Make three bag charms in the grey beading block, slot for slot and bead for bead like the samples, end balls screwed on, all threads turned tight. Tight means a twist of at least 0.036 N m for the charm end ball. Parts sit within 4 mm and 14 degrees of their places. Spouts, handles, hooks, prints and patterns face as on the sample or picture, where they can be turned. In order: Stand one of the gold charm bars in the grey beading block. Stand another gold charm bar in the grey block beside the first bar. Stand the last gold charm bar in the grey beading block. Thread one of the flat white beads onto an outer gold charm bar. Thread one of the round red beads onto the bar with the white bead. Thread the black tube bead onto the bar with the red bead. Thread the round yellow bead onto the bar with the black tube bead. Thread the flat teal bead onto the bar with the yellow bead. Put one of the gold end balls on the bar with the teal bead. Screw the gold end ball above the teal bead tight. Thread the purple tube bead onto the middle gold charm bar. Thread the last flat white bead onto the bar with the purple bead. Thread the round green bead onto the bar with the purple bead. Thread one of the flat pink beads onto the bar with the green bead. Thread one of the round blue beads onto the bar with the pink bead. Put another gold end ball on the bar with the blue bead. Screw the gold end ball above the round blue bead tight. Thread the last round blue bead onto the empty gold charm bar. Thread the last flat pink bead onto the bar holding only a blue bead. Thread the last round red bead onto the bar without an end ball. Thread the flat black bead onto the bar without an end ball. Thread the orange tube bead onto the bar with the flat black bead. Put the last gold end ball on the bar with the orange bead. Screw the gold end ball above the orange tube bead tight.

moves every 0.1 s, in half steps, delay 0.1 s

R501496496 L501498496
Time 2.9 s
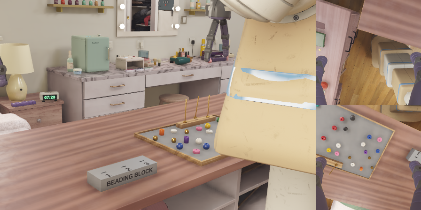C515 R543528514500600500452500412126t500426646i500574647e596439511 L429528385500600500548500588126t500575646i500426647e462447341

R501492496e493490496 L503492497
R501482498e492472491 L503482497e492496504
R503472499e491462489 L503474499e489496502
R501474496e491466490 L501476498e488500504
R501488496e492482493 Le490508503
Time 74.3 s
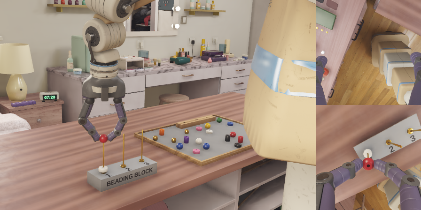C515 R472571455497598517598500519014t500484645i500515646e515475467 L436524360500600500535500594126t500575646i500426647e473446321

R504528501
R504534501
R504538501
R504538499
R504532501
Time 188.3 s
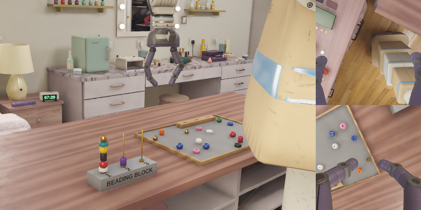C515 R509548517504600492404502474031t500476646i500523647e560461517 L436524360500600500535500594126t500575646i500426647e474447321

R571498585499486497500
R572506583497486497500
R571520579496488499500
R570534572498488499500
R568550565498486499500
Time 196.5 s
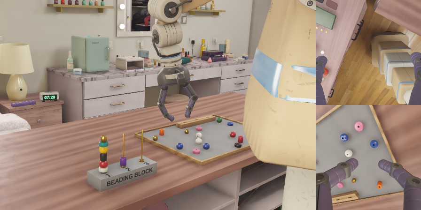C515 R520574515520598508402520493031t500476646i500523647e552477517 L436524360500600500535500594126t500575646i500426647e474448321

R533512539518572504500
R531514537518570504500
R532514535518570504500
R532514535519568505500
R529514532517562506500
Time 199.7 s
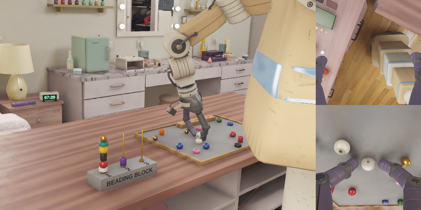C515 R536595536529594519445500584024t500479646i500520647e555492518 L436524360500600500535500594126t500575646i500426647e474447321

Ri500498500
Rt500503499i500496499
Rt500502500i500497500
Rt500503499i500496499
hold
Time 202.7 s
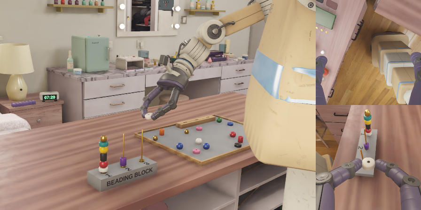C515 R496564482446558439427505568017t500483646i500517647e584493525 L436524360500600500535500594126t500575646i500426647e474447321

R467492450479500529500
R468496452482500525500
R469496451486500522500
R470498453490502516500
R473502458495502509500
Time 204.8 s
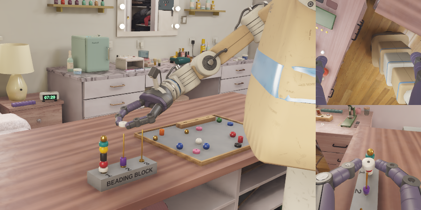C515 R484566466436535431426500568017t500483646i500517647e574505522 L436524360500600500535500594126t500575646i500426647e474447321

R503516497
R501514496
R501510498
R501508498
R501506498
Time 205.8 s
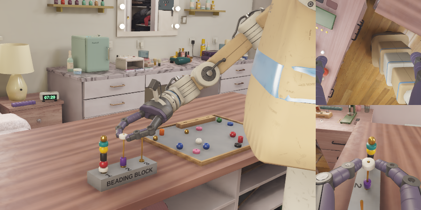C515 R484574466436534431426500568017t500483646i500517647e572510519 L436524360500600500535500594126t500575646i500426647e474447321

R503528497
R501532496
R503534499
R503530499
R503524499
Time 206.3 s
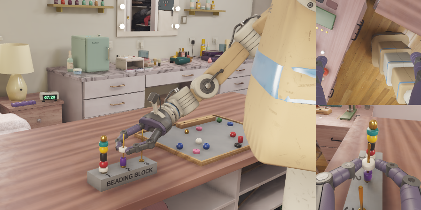C515 R484583466436534431426500568017t500483646i500517647e569516516 L436524360500600500535500594126t500575646i500426647e474447321

R501514498
R501508498
hold
hold
hold
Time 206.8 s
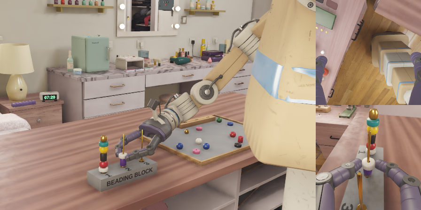C515 R484586466436534431426500568017t500483646i500517647e569517515 L436524360500600500535500594126t500575646i500426647e474447321

Rt500501500i500498499
Rt500499500i500499500
Rt500498500i500502500
Rt500496500i500504500
Rt500495500i500505500
Ri500505500
Ri500503500
hold
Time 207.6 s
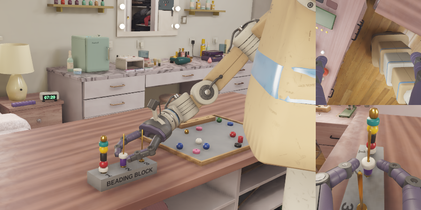C515 R484586466436535431426500568027t500478646i500521647e569518515 L436524360500600500535500594126t500575646i500426647e474447321

R501492498
R503484499
R504468501
R504450506501500498500
R512436515503502492500
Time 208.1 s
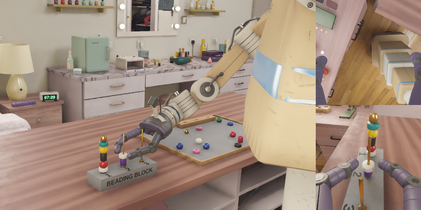C515 R484583466436535431427500568029t500477646i500523647e570515517 L436524360500600500535500594126t500575646i500426647e474447321

R521426531505504485500
R533430550506506477500e540422531
R543440569508510471500
R548458579510512467500
R553474587510512465500
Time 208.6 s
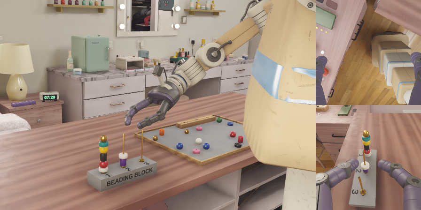C515 R492566479440550438432509573029t500477646i500523647e584495525 L436524360500600500535500594126t500575646i500426647e474448321

R553488587512512466500
R553500589512514466500
R553506589512516466500
R554512592514518467500
R553516589515518469500
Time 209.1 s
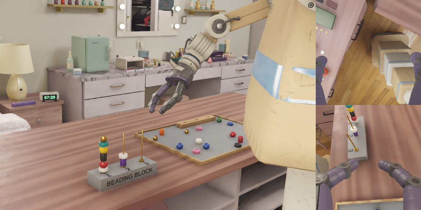C515 R506566504451573452447519583029t500477646i500523647e591488526 L436524360500600500535500594126t500575646i500426647e474448321

R552520585515518469500
R552522587515518469500e483490500
R551524589517520470500e478490501
R550524586517520472500e474492501
R552524585518522473500
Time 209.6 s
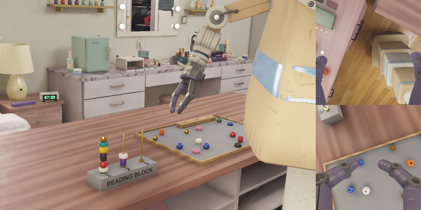C515 R519572525464588468465519592029t500477646i500523647e591486526 L436524360500600500535500594126t500575646i500426647e474447321

R552524587520522473500
R552526587520522473500
R549526583520522475500
R547524581521522478500
R546522574518518481500
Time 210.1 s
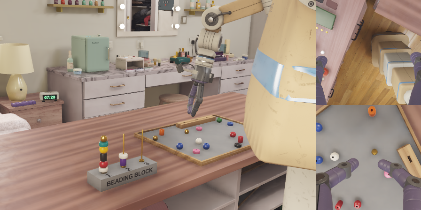C515 R533580551483598490490508599029t500477646i500523647e583487526 L436524360500600500535500594126t500575646i500426647e474447321

R542520566514514486500
R533516555509508493500
R529514544
R521508531
R513502517503500499500
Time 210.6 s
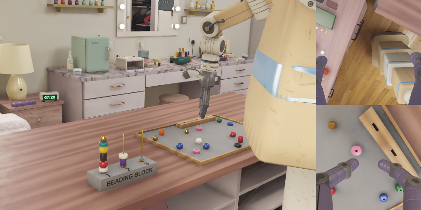C515 R543586567491600499499501600029t500477646i500523647e575492525 L436524360500600500535500594126t500575646i500426647e474447321

R506500506
hold
R503496497502500501500
hold
hold
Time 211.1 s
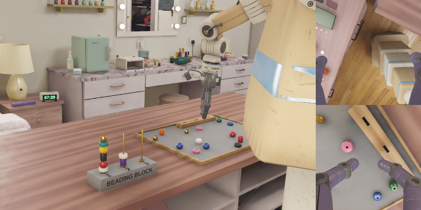C515 R544586570491600500499500600029t500477646i500523647e574492524 L436524360500600500535500594126t500575646i500426647e474447321

hold
hold
hold
R501496492
hold
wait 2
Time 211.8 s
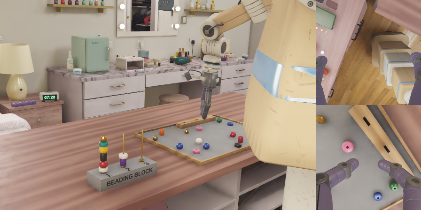C515 R544586569491600500499500600029t500477646i500523647e575492525 L436524360500600500535500594126t500575646i500426647e474447321

B498497500
B494488500
B489477500
B484467500
B482463500
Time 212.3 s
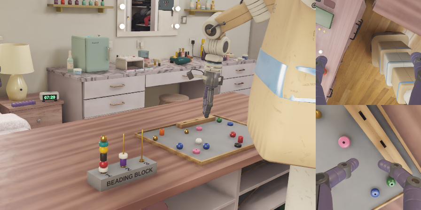C515 R549586574491600501499499600029t500477646i500523647e582492531 L441524364500600500535500594126t500575646i500426647e481447328

B482465500
B486472500
B492483499
hold
hold
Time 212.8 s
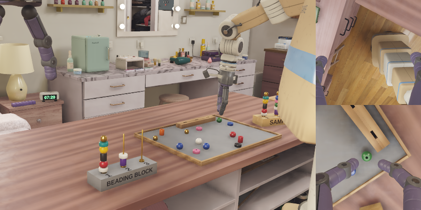C515 R562587586491600500499500600029t500477646i500523647e591492540 L454524377500600499535501594126t500575646i500426647e490448337

hold
hold
hold
hold
hold
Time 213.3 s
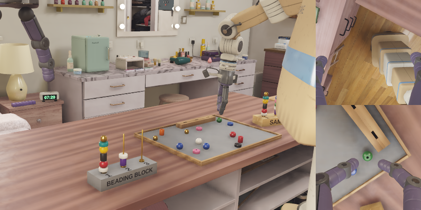C515 R561586585491600500499500600029t500477646i500523647e592492540 L453524377500600500536500593126t500575646i500426647e490447337

hold
hold
hold
R502500494
R502506494
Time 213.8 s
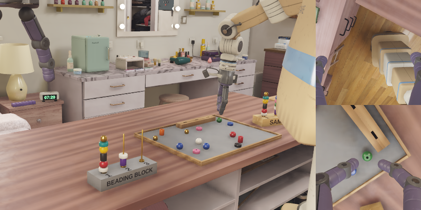C515 R561586585491600500499500600029t500477646i500523647e592492540 L453524376500600500535500594126t500575646i500426647e490447337

R500510494
R500514494
R500510494
R502506494
hold
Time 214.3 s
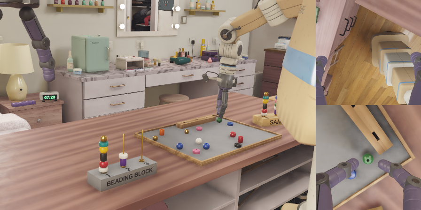C515 R561590585491600500499500600029t500477646i500523647e590495540 L453524376500600500535500594126t500575646i500426647e490447337

hold
hold
R502500494
R502506494
R501512496
R503516497
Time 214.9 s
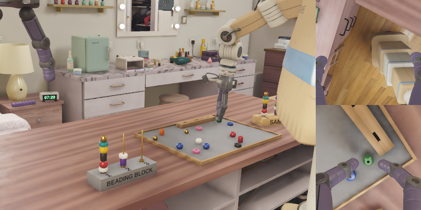C515 R561592584491600500499500600029t500477646i500523647e589496539 L453524376500600500535500594126t500575646i500426647e490447337

R501512496
R502506494
hold
hold
hold
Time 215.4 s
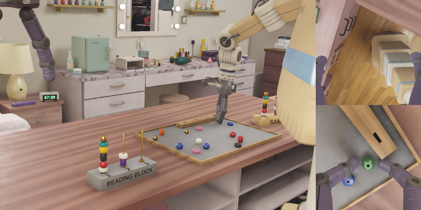C515 R561595585491600500499500600029t500477646i500523647e588498539 L453524376500600500535500594126t500575646i500426647e490447337

Rt500505500i500495500
hold
Rt500505500i500495500
Rt500502500i500498500
Rt500503499i500494498
Rt500502500i500497500
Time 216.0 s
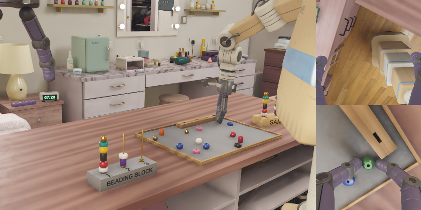C515 R561595585491600500499500600019t500482646i500518647e588498539 L453524376500600500535500594126t500575646i500426647e490447337

Rt500503499i500496499
Rt500505499i500493498
R502492494
R502484494t500505498i500492497
R497470486
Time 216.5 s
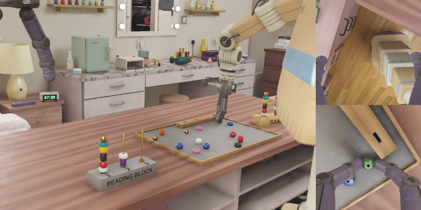C515 R561594585491600500499500600015t500484646i500515646e589497539 L453524376500600500535500594126t500575646i500426647e490447337

R487458472500498500500t500505498
R476452453500494500500
R462452435501486498500
R452454421499476497500
R446458413499470497500
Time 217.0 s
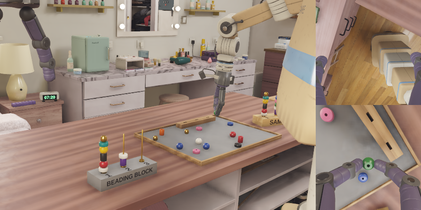C515 R555585576491600500494499600014t500484645i500515646e596490541 L453524376500600500535500594126t500575646i500426647e490447337

R443462409499466497500e482478498
R445468410500466500500e471480498 Le499502508
R445470410498466499500
R444472408498466499500
R445476410499466497500
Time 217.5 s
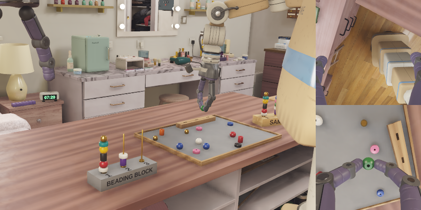C515 R539575551493600498462499592014t500484645i500515646e591484541 L453524376500600500535500594126t500575646i500426647e490447337

R443474409498466499500
R442476407500466500500
R442478407500464500500
R443478409498466499500e426486469
R442478407498466499500
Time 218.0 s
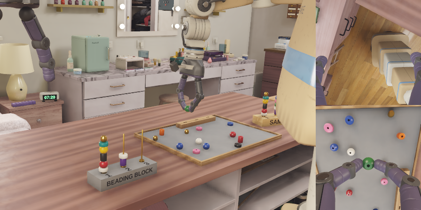C515 R525571530495600497437499578014t500484645i500515646e578483537 L453524376500600500535500594126t500575646i500426647e490447337

R442480407498466499500e421480459
R443480405497464501500e421478448
R441480409499466502500e424480445
R441480409499466502500e426486439
R443482409498466499500
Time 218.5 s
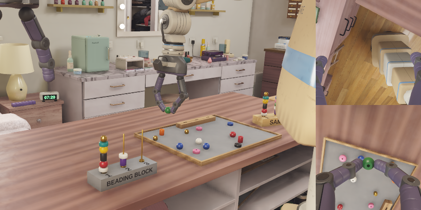C515 R507566503497600494414500551014t500484645i500515646e555477523 L453524376500600500535500594126t500575646i500426647e490447337

R444484408497466501500
R444486408497466501500
R446488413499468502500
R451490418499474502500
R457494429499482502500
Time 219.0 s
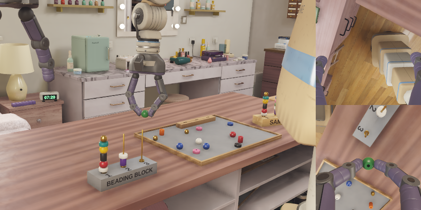C515 R491562479499600492403501523014t500484645i500515646e539476502 L453524376500600500535500594126t500575646i500426647e490447337

R467498444499490502500
R474502454
R484506469499498502500
R493508485
R499506496
